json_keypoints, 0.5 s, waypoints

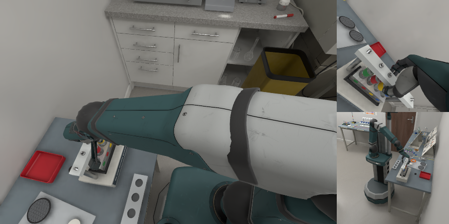R 131 483 985, 19 3 -98, -9 100 2, 43, tips 15 19 124, 24 76 125, 6 76 125. Base. Camera 7 190 1462, 51 13 -85, 25 -97 0
{"arm": {"points": [108.4, 479.5, 1102.9, 133.6, 452.2, 984.6, 128.1, 514.6, 985.6], "thumb": [15.3, 18.5, 124.4], "index": [24.1, 75.8, 125.0], "middle": [6.3, 76.4, 124.9]}, "base": [0.0, 0.0, 0.000]}

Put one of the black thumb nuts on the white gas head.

{"arm": {"points": [113.7, 483.0, 1132.8, 139.1, 455.3, 1014.4, 133.7, 519.6, 1015.8], "thumb": [15.4, 17.6, 124.4], "index": [24.1, 76.6, 124.9], "middle": [6.3, 77.1, 124.8]}, "base": [0.8, 0.0, 0.000]}
